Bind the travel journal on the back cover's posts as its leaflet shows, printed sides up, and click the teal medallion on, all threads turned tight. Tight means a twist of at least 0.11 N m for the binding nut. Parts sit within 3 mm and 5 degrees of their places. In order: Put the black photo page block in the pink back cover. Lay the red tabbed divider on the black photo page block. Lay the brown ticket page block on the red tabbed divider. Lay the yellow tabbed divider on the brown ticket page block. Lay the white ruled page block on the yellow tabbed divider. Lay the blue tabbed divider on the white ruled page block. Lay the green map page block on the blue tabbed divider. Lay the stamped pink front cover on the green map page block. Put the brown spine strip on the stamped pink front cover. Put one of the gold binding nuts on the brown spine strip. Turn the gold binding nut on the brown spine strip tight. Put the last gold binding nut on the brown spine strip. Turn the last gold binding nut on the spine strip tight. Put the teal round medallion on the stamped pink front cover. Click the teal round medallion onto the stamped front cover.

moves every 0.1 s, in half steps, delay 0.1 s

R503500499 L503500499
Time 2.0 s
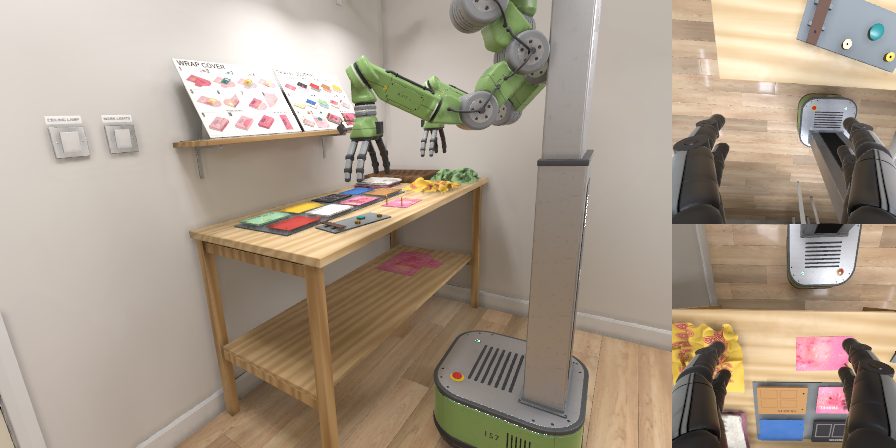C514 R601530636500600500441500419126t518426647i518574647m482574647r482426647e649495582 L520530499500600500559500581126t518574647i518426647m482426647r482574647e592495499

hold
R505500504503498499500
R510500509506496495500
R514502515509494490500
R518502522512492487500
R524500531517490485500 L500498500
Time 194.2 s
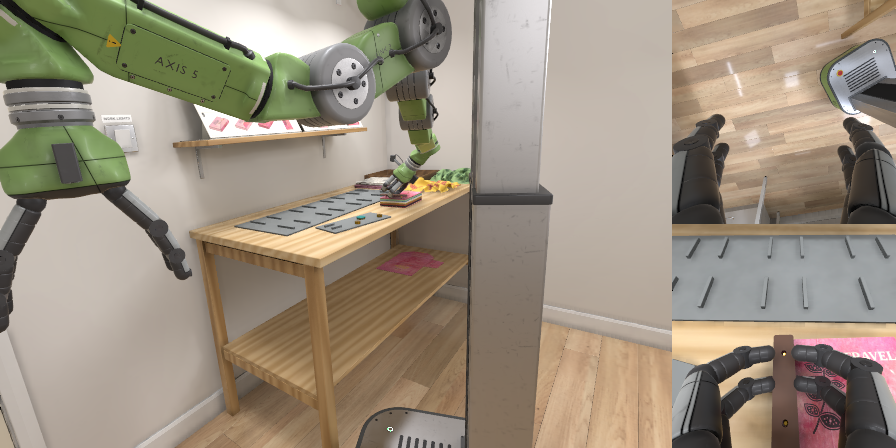C514 R549567614446575539559500581015t518484631i518515631m482517631r482483631e559492522 L440531331500600500580500561126t518574647i518426647m482426647r482574647e499486377

R501504498
R501502498m500477487
Rm500477486r500523486
Rr500524486
hold
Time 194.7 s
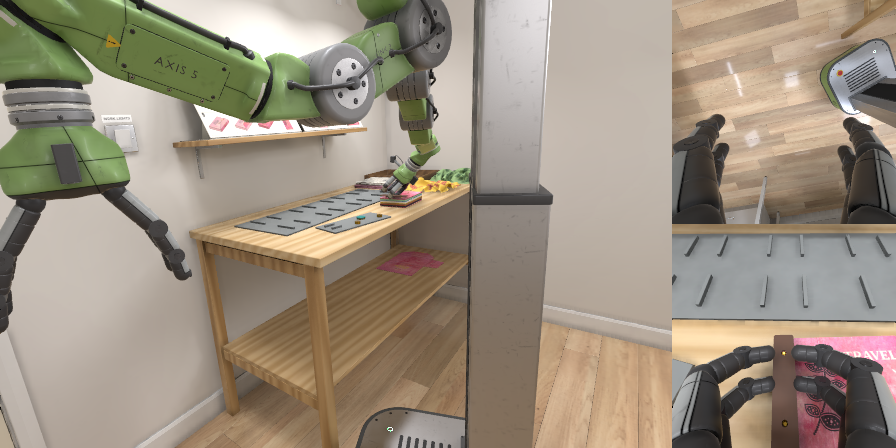C514 R550568614446575539559499581015t518484631i518515631m482517631r482483631e560492523 L440532331500600500580500561126t518574647i518426647m482426647r482574647e499486377

Rt500494500i500506500m500482488r500518488
Rt500492500i500508500m500486489r500515489
Rm500487490r500514489
Rm500488491r500513490
Rm500489492r500511491
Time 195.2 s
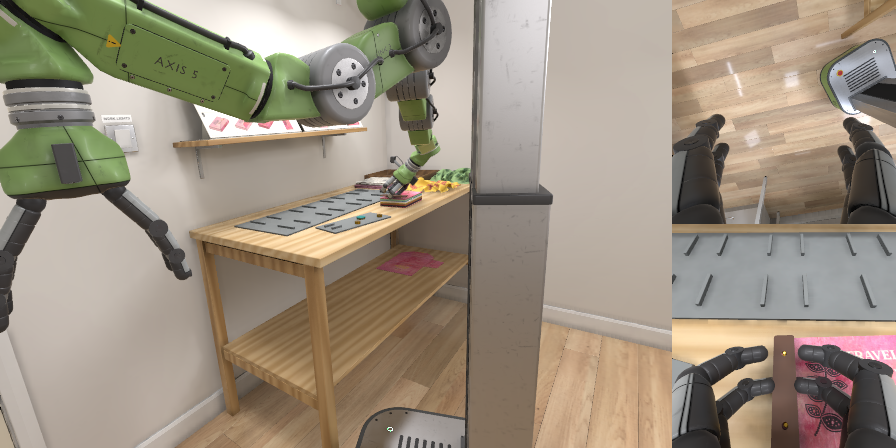C514 R550568614446575539559500581030t518477631i518522631m482518628r482483628e560492523 L440531331500600500580500561126t518574647i518426647m482426647r482574647e499486377

Rm500490494r500510493
Rr500509494
Rm500491496r500508496
Rm500492497r500507497
Rm500493498r500506498
Rm500494498
Rm500495498r500505499
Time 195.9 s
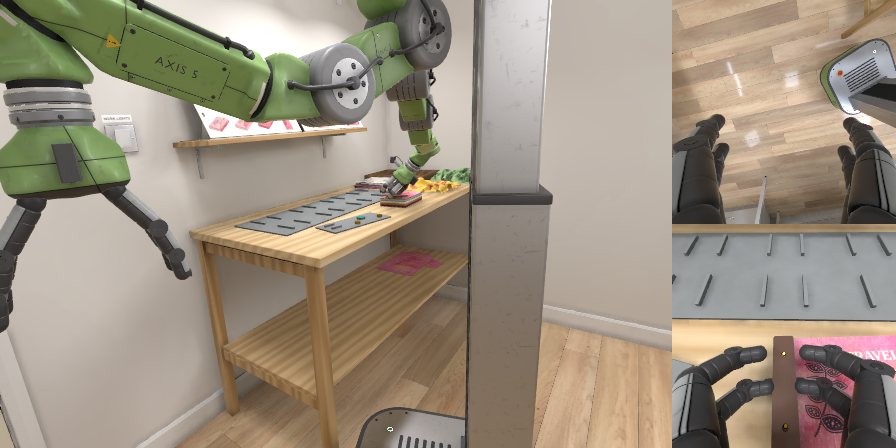C514 R550568614446575539559500581031t518476631i518523631m482518628r482482627e560492523 L440531331500600500580500561126t518574647i518426647m482426647r482574647e499486377

Rm500496499r500504500
Rm500497499r500503500
Rm500498500r500502500
Rm500499500r500501500
Rm500500501
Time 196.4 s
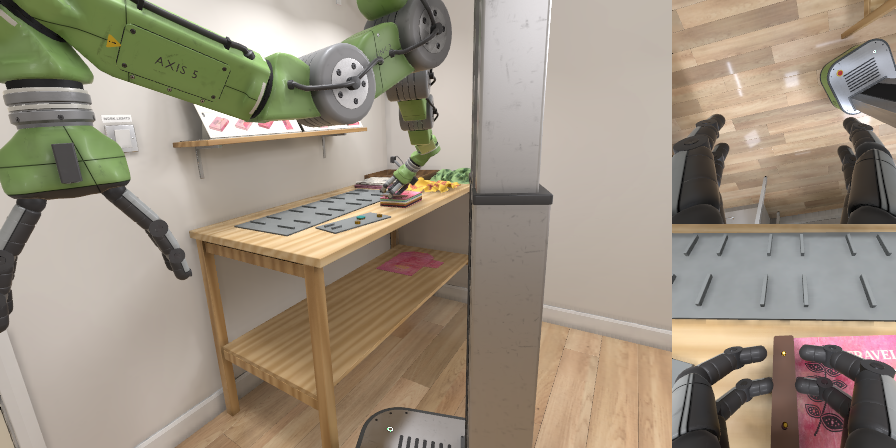C514 R550568614446575539559500581031t518476631i518523631m482519629r482481629e560492523 L440531331500600500580500561126t518574647i518426647m482426647r482574647e499486377

Rm500501501r500499500
Rm500502501
Rm500502501r500499501
Rm500503501r500498501
Rm500504502r500498501
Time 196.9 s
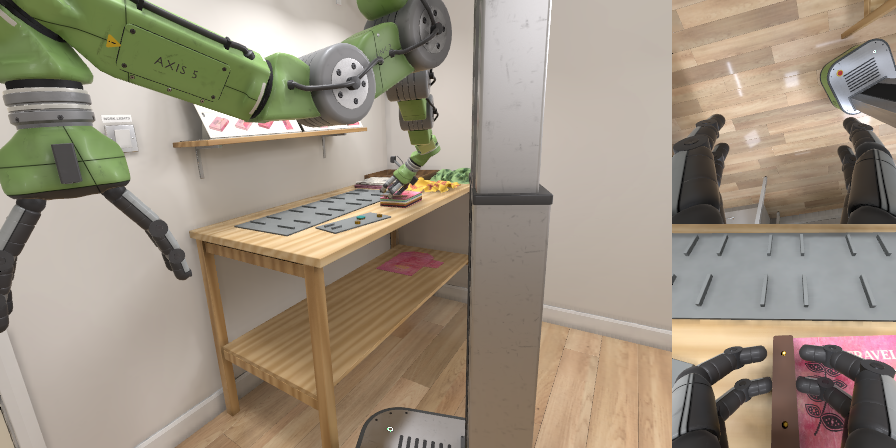C514 R550568614446575539559500581031t518476631i518523631m482520629r482479630e560492523 L440531331500600500580500561126t518574647i518426647m482426647r482574647e499486377

Rr500498501
Rm500504502
Rm500504502r500498500
Rm500505502r500499500
hold
Rm500505502
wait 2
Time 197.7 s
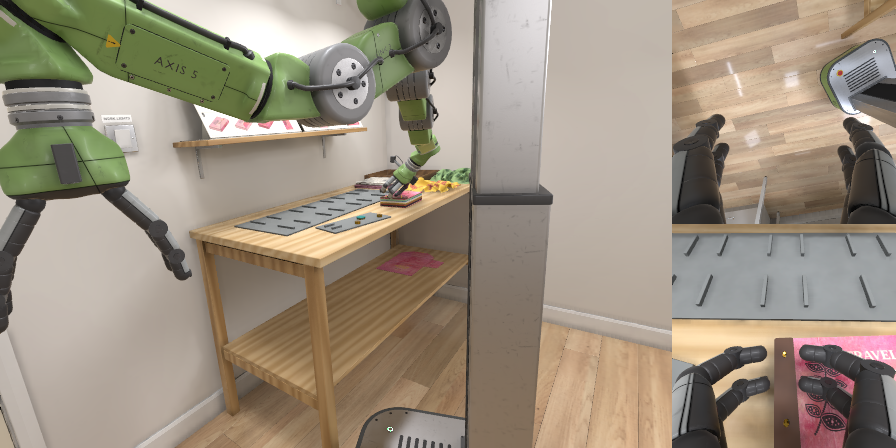C514 R550568614446575539559500581031t518476631i518523631m482523630r482477631e559492522 L440532331500600500580500561126t518574647i518426647m482426647r482574647e499486377

Rm500504503
R503498499
R503492499
R503486499
R506478495m500500499
R506472487m500497498
R494478458500492500500
